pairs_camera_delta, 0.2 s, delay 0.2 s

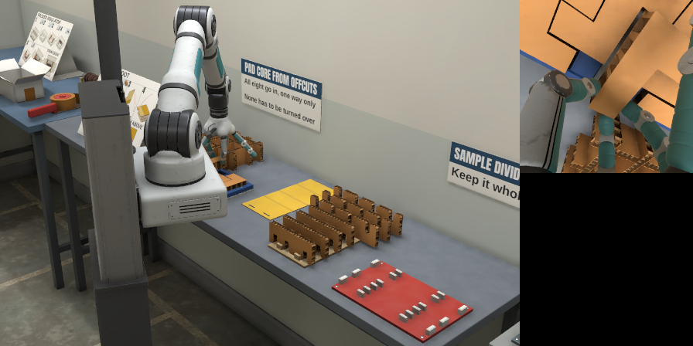R -132 -52 2305, 1 91 41, -31 -39 87, 32, tips 0 -24 147, 110 -36 132, 15 20 147, -14 19 147, -107 -34 134. Base. Camera 976, 0 -91 -41

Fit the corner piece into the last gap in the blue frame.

position x=+1 y=+13 z=+6 rotation rx=-0.6 ry=-1.4 rz=+1.7 grip=-15 thumb thumb_x=+0 thumb_y=+2 thumb_z=-1 index index_x=+0 index_y=+0 index_z=+0 middle middle_x=-2 middle_y=-3 middle_z=-2 ring ring_x=+1 ring_y=+0 ring_z=+0 little little_x=+0 little_y=+0 little_z=+0 | base forward=+0 left=+0 turn_left=+0.0
